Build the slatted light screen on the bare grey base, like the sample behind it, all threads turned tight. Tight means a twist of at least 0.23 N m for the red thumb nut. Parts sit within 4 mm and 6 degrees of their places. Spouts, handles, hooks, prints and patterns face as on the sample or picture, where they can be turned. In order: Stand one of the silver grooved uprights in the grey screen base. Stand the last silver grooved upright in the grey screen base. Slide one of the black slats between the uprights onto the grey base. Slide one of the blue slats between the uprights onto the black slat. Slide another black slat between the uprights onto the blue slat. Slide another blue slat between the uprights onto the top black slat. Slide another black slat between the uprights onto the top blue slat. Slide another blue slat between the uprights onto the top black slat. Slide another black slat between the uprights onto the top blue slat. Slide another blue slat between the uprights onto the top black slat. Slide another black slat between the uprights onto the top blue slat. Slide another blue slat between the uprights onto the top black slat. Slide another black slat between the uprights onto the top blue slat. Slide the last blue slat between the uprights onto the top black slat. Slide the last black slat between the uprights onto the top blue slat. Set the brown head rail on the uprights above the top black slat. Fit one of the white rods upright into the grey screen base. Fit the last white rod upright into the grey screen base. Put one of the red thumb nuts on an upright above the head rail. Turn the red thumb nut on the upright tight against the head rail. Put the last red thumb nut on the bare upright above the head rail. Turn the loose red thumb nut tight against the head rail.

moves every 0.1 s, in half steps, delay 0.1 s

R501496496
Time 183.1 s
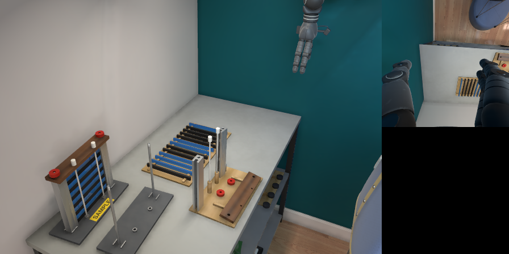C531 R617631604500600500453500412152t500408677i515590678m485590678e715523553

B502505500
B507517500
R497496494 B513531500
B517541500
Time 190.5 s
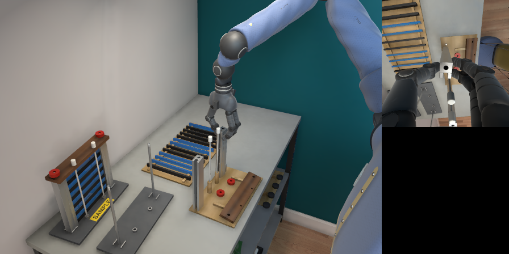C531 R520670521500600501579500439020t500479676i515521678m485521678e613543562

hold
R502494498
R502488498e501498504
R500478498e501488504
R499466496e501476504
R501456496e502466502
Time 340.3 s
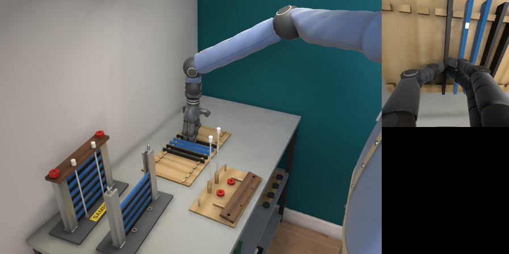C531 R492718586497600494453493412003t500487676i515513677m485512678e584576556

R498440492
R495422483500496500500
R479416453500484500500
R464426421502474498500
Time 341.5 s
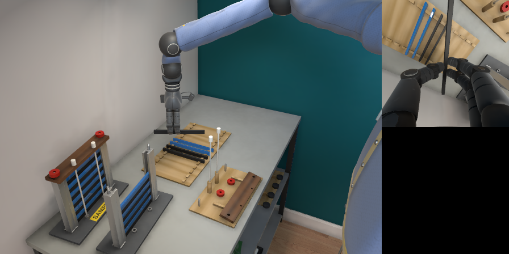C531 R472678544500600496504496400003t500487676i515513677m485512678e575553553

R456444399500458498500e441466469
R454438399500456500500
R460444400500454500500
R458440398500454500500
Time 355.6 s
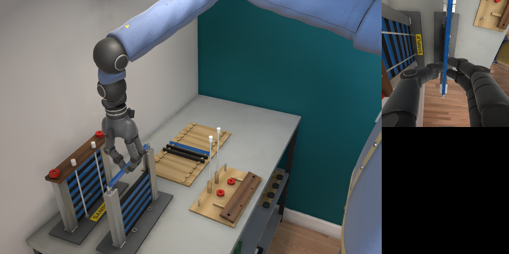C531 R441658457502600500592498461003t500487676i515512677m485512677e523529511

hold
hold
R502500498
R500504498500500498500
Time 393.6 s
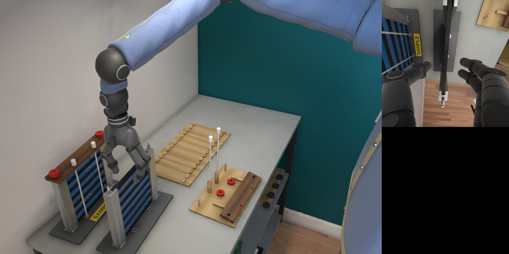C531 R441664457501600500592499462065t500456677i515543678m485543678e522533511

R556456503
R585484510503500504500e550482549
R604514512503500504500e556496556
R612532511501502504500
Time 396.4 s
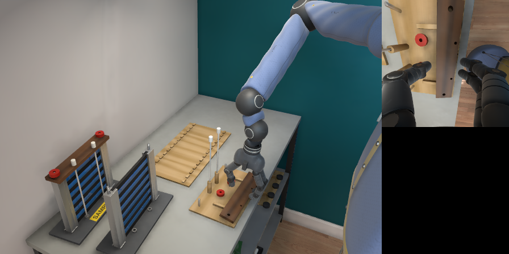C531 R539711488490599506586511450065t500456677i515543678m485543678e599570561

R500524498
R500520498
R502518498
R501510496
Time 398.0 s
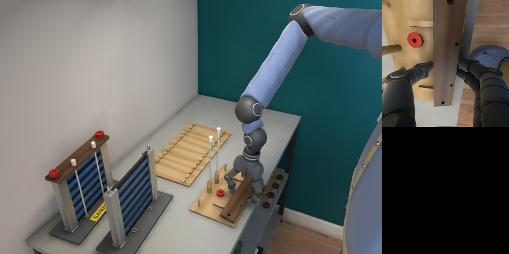C531 R539718487490599506586512450054t500462677i515538678m485538678e598575560

hold
Rt500522494i500483496m500482496
hold
Ri500483496
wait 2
R502478498
R499456496e509472506
R496432491e500458502
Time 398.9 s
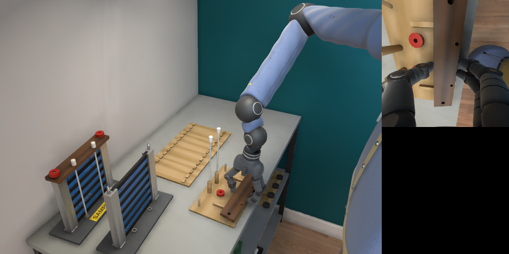C531 R539716488490599506586511450050t500464676i515536678m485536678e599574560

R488414480e488450500
R476406458499500496500e458450494
R462408438e426452484
R454410429499500494500e408448477
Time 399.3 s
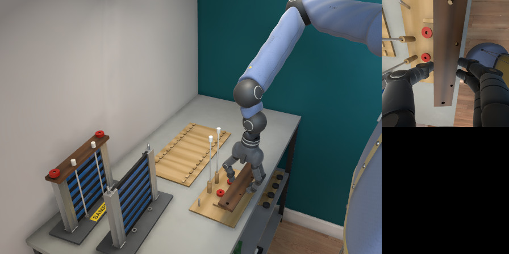C531 R535698482491599505586511450050t500464676i515536678m485536678e594564560

R454412429499500494500e408442469
R454410429497500494500e416442465
R452412432497500494500e421440462
R441412438497500494500e430440463
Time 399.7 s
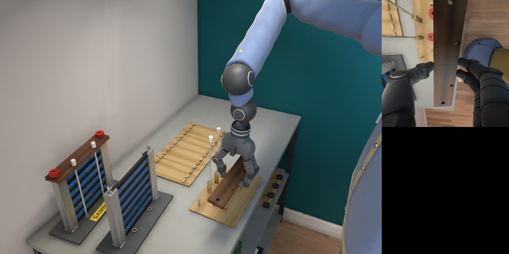C531 R527682469494600504586508450050t500464676i515536678m485536678e574552553

R432416444497500494500e438442463
R422422456497500494500e448446465
R412426468497500494500e455450466
R404432480497500494500e461458469
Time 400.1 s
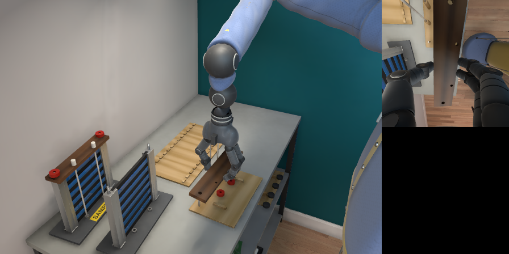C531 R513664458497600502586503449050t500464676i515536678m485536678e559539544

R400438489497500494500e463464468
R397446493497498494500e461470467
R391450497497498496500e458466461
R388460499497494496500e451446448
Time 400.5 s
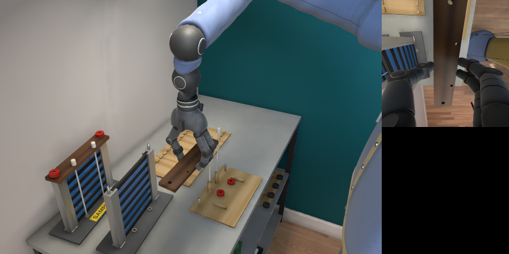C531 R491651455502600499586498450050t500464676i515536678m485536678e549530536

R387470504497490496500e449454445
R383480506500488498500e445478446
R390494509500488498500e443500448
R408506510500490498500
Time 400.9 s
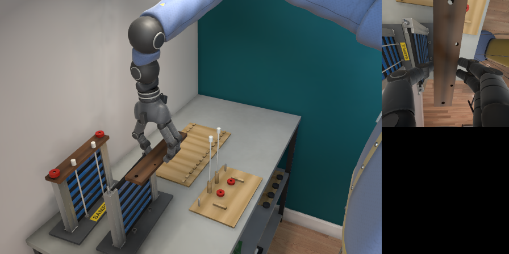C531 R464645456507600498590493456050t500464676i515536678m485536678e538521524

R434520507500492500500
R464532503500494502500
R487534498
R499522496
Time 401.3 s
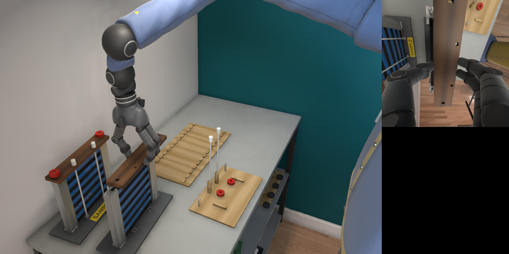C531 R451650458508600497592491461050t500464676i515536678m485536678e529524516

hold
hold
hold
R485498505
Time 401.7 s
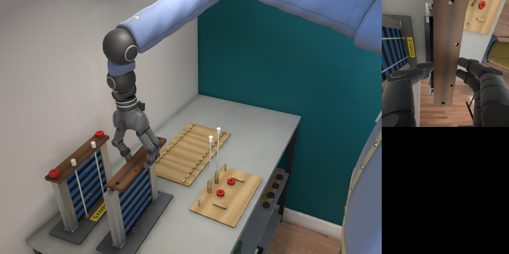C531 R451652458508600497592492461050t500464676i515536678m485536678e528526516

R470500512
R462502513
R466504513
R481506506
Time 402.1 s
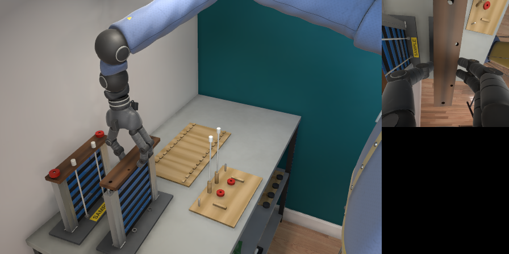C531 R445653460508600497592492461050t500464676i515536678m485536678e526527514

R494508501
R500508498
R502506498
R501504496
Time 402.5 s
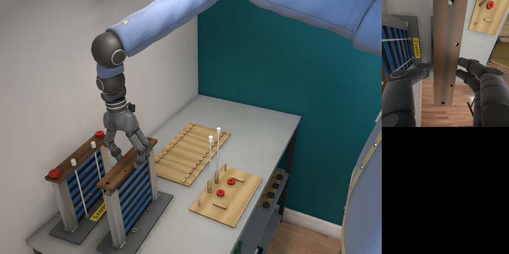C531 R442655461508600497592492461050t500464676i515536678m485536678e524529513

R499504496e495504495
Re495502495
R502498498
hold
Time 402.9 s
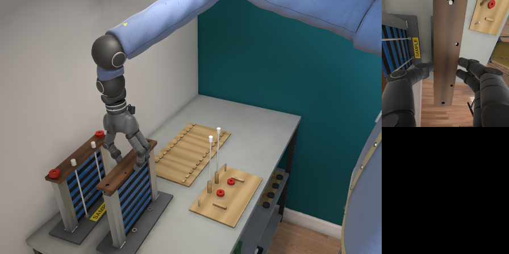C531 R442657461507600497592492461050t500464676i515536678m485536678e524529513

hold
R502500498
R501506496
R501512496
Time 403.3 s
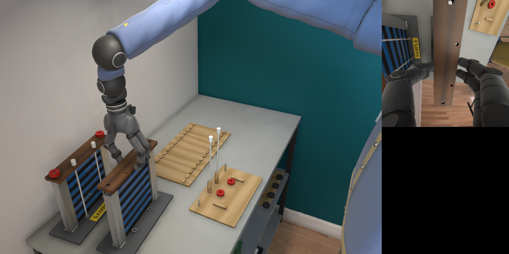C531 R442657461507600497592492461050t500464676i515536678m485536678e524530513

R500514498
R502516498
R502514498
R501508496
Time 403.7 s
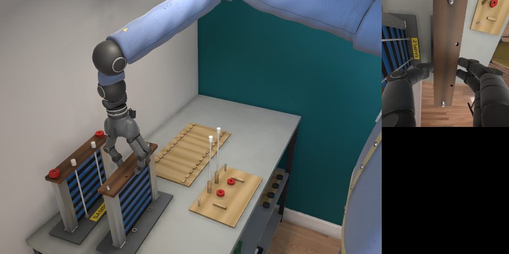C531 R442661461508600497592492461050t500464676i515536678m485536678e523532513

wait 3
R502500498t500511497i500491498m500491498
Rt500499500i500499500m500499500
Rt500499500i500501500m500501500
Rt500498500i500503500m500503500
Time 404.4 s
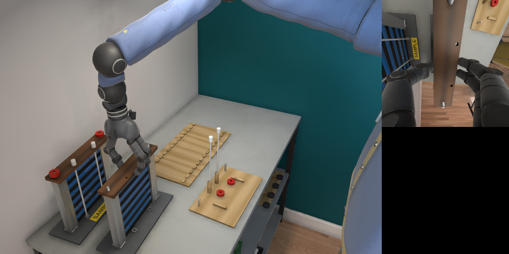C531 R442662461508600497592492461052t500463676i515537678m485537678e523533513

Rt500497500i500504500m500504500
Rt500494500i500507500m500507500
Rt500494500i500505500m500505500
Rt500496500i500503500
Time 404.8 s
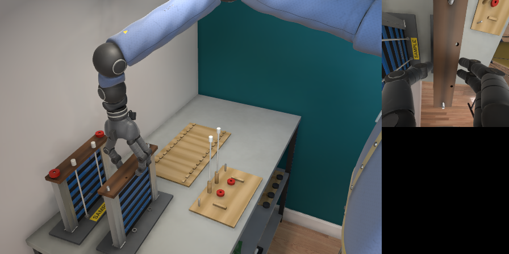C531 R442662461507600497592492461058t500460676i515540678m485540678e523533513

hold
hold
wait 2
R502490498
R502476498
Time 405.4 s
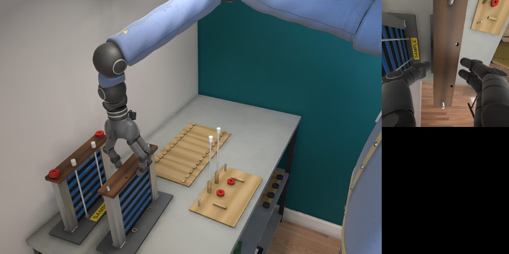C531 R442662461507600497592492461066t500455676i515544678m485544678e523533513

R501464496
R501462496
R502470498
R500484498
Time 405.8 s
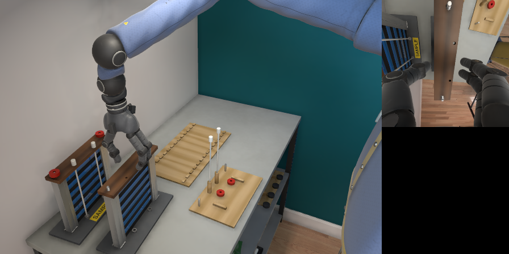C531 R443655461507600497592492461066t500455676i515544678m485544678e524530513

hold
hold
hold
R508474500500502500500t500508500i500492500m500492500
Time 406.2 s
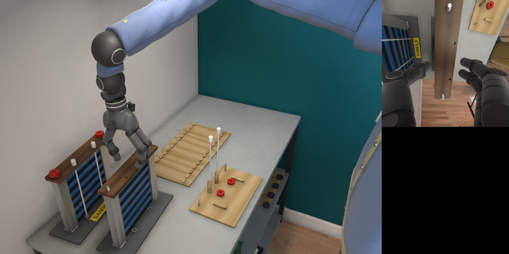C531 R442654461507600497592492461066t500455676i515544678m485544678e525529513

R520454508500508500500t500512500i500488500m500488500e521474514
R548454529500522500500t500512500i500488500m500488500
R581468550500536498500t500512500i500488500m500488500
R598480565498544498500t500511500i500489500m500489500
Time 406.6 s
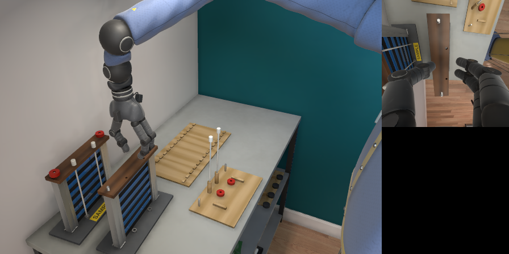C531 R449647466507600497587492451043t500467676i515532678m485532678e530524518

R604488565498548498500t500505499i500496499m500497499e598512587
R604492563500552498500t500502500i500498500m500498500e602484572
R604492561500556498500t500504499i500497499m500497499e604480563
R605490559500560498500t500512497i500491498m500491498e615496567
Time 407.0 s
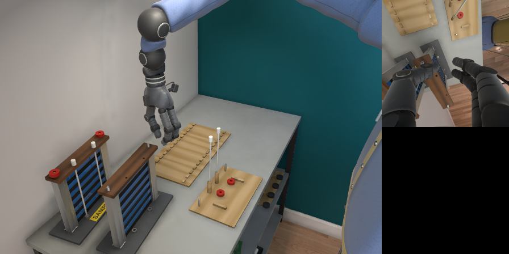C531 R468645479505600494568492427029t500474676i515525677m485526677e552523536

R606490561500558498500t500501500i500500501m500500501e621514568
R606490565500554498500t500506498i500495499m500495499e626520563
R606494565498548498500t500495502i500502501m500502501e629520555
R604496565498540498500m500501501
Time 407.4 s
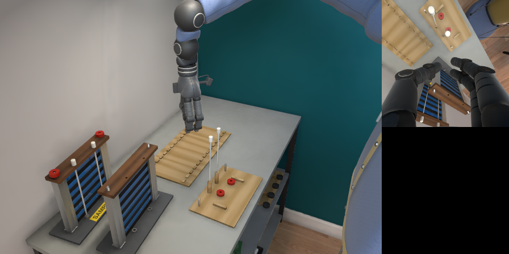C531 R494644495502600491527491404017t500481674i515520677m485521677e578524550

R602496562500530498500t500495502
R590506554502520498500
R574516547502514498500e590524521
R546530528500510498500e553522512
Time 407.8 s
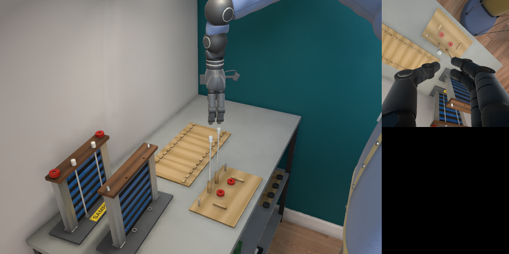C531 R514645508500600490506490401023t500477676i515522678m485522678e605529559

R523536512
R506524501
R502508498
hold
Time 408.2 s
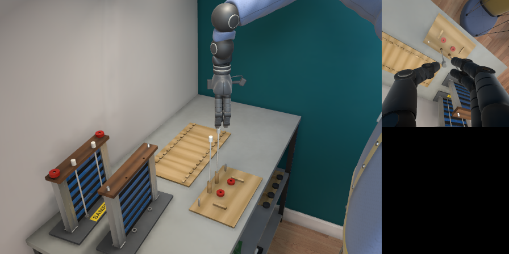C531 R519651511500599490503490401023t500476677i515522678m485523678e612532561

hold
hold
hold
R500510498t500501500i500499500m500499500
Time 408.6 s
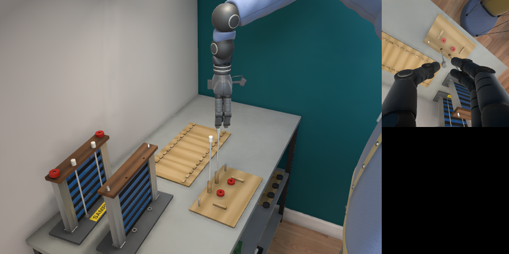C531 R519651511500600490503490401023t500476677i515522678m485523678e612532561

R501520496
R501524496
R502520498
R502518498
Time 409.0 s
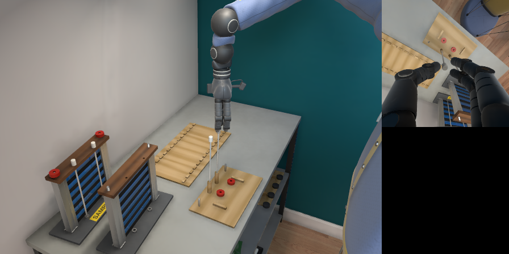C531 R519655511500600490503490401022t500477676i515521678m485522678e611534561

R501514496
hold
R502500498
hold
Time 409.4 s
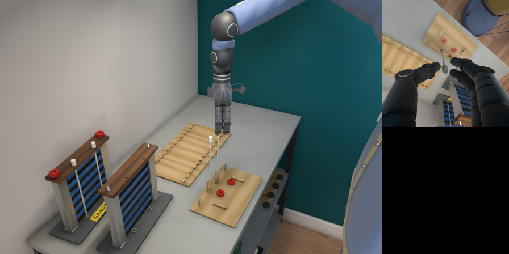C531 R519658511500600490503490401022t500477676i515521678m485522678e611536562

hold
Rt500504500i500497500m500496500
Rt500505500i500496500m500495500
Rt500505500m500495500
Rt500505500i500496500m500495500
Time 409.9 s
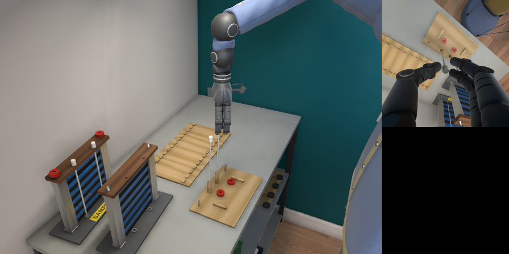C531 R519658511500600490503490401016t500480676i515519678m485519678e611536562

Rt500505500i500496500m500495500
Rt500505500i500496500m500495500
Rt500499500i500496501m500500499
Ri500496500m500500499
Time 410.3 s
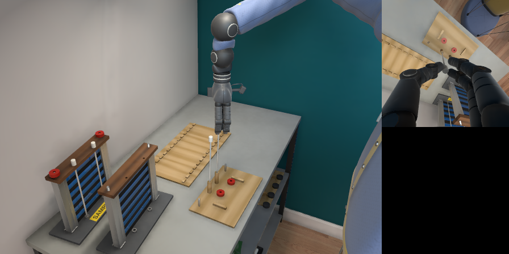C531 R519658511500600490503490401008t500485677i515515678m485515679e611536562

Ri500495500
Ri500495500
Rt500505498i500497499m500496499
Rt500516493i500491495m500488495
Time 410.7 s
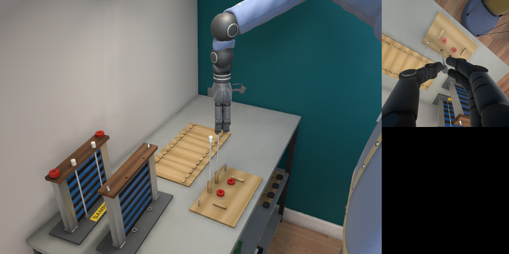C531 R519658511500600490503490401007t500483677i515509678m485516678e611536562

Rt500525487i500484491m500481491
Rt500525487i500484492m500478490
Rm500476489
hold
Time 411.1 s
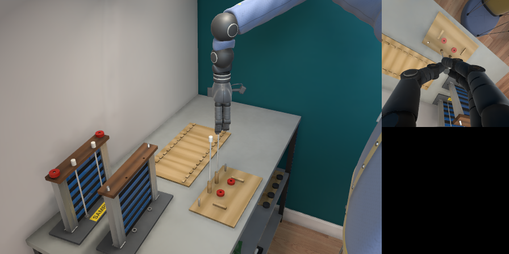C531 R519658511500599490503490401000t500489675i515499673m485516678e611536562

Rm500475489
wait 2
R499482496
R499464496
R502444498e514472497
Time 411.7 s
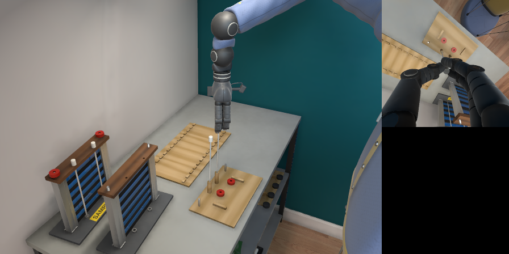C531 R519657511500599490503490401000t500489675i515499673m485516678e611536562

R504434497
R501424496
R497422493
R474418483500504500500
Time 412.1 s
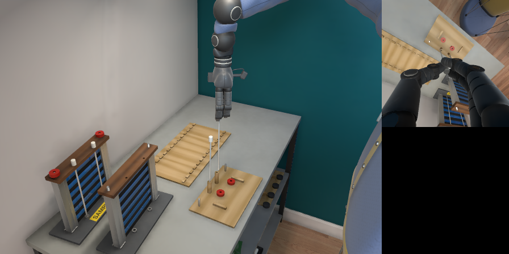C531 R519644511500599490503490401000t500489675i515499673m485516678e614530561

R449422469498510500500e464444483
R431428458498512500500t500521489e442426473
R423432450498514500500e433438470
R420432446498514500500e429456471
